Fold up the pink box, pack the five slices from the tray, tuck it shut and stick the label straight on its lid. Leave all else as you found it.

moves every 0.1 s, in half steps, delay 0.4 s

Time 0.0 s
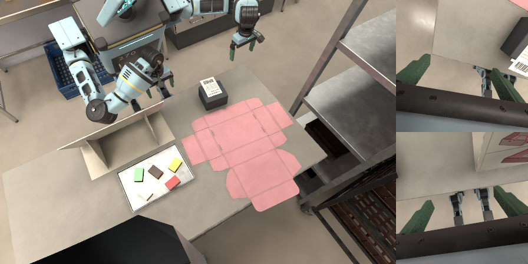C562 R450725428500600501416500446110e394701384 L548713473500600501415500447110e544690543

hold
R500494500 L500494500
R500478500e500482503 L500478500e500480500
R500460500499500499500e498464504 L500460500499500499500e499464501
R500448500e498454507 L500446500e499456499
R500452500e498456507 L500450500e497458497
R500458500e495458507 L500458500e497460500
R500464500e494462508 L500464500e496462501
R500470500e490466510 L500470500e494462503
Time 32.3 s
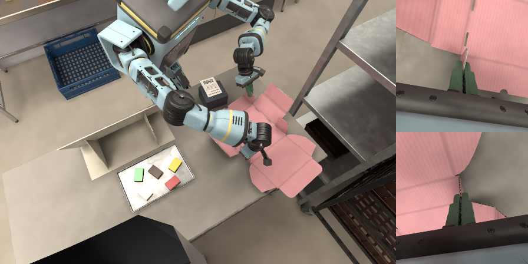C562 R548739349501600497421499439002e475662360 L560740429521594472420500439002e577695517

R488492517473498479500 L510498488527498521500
R488494517473500479500 L511500485526498519500
R488496517473500479500e482494492 L511500485526498519500
R487498515473500479500e483506491 L511500485527498521500
R487498515474500478500e489506494 L511502485527498521500
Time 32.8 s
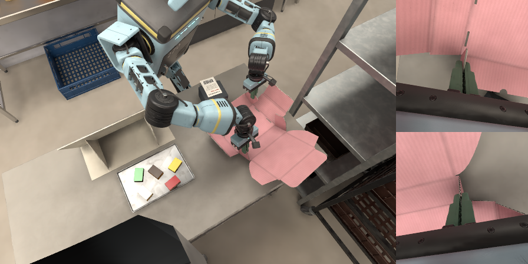C562 R545736353521594472421499439002e464653354 L563739426502600497421500439002e576690505

R487500518473500479500e497510497 L511504485526500519500
R488502517474500481500e500524497 L512504483525500518500
R492500512484498485500 L507504490517498512500
R498500504495498494500
L501500499500498500500
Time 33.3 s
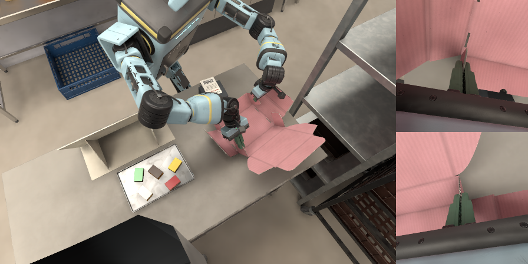C562 R541736357538577449420499439002e461653353 L566740422483596522420500440002e570687489

hold
hold
R497502506499500499506 L508506488493498495506
R494504511497500497500 L515514478488498490500
R494508517497498497500 L518522472484498485500
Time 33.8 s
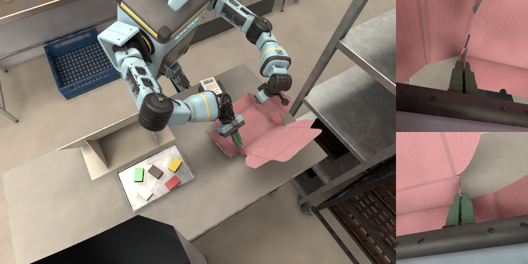C562 R540736358541573446421500439002e461656352 L567740421480594527421500439002e566685483

R495508518 L520528471481498485506
R494510520501496499500 L521532473479498486500
R491514522501496499500 L518534475482498487500
R483526532499494499500 L515542478
R477536540496496496500e500548497 L511546482496498498500
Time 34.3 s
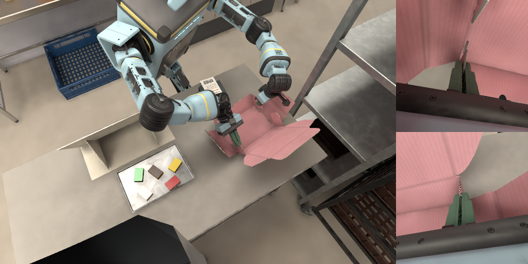C562 R539736359542569442420499441003e462657352 L570743416487598518420500440003e566686483

R480538535495496494506e497556497 L506536489
R489532521492496494500e506540503
R495526513490496493500e508530506 L502512496
R497524508490496493500e504536504
R500518506496498496500 L500510497499498499500
